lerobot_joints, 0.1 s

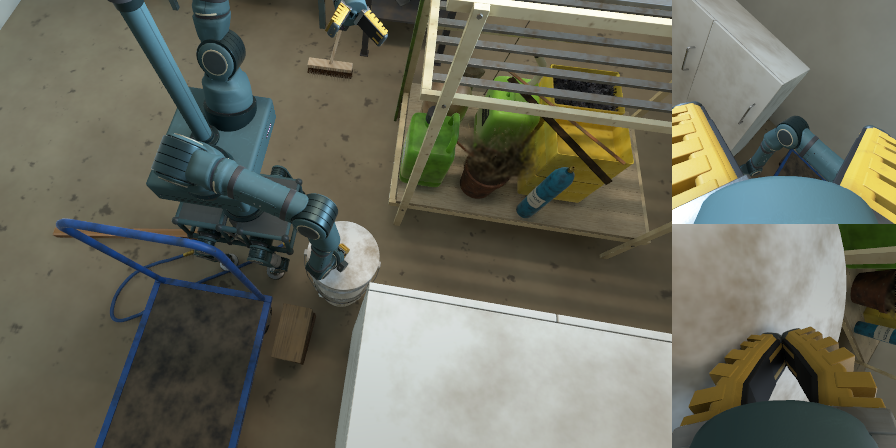R joints 11 88 -26 93 113 49 -94, 480 -178 580, 34 57 -75, 39 64 66, 0. L joints 1 -4 0 123 76 58 88, 461 92 1307, 39 -91 -13, -81 -41 43, 87. Torso joints 117. Camera 533 -601 1922, -7 37 -93, 98 17 0
{"right_j1.pos": 10.9, "right_j2.pos": 88.2, "right_j3.pos": -25.9, "right_j4.pos": 93.4, "right_j5.pos": 112.5, "right_j6.pos": 49.0, "right_j7.pos": -93.5, "right_grip.pos": 0, "left_j1.pos": 1.4, "left_j2.pos": -3.8, "left_j3.pos": -0.2, "left_j4.pos": 122.6, "left_j5.pos": 76.0, "left_j6.pos": 57.9, "left_j7.pos": 87.9, "left_grip.pos": 100, "t1.pos": 117.3}

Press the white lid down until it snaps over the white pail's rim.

{"right_j1.pos": 11.2, "right_j2.pos": 88.3, "right_j3.pos": -26.1, "right_j4.pos": 93.4, "right_j5.pos": 112.4, "right_j6.pos": 49.1, "right_j7.pos": -93.7, "right_grip.pos": 0, "left_j1.pos": 1.4, "left_j2.pos": -3.8, "left_j3.pos": -0.2, "left_j4.pos": 122.6, "left_j5.pos": 76.0, "left_j6.pos": 57.9, "left_j7.pos": 87.9, "left_grip.pos": 100, "t1.pos": 117.2}
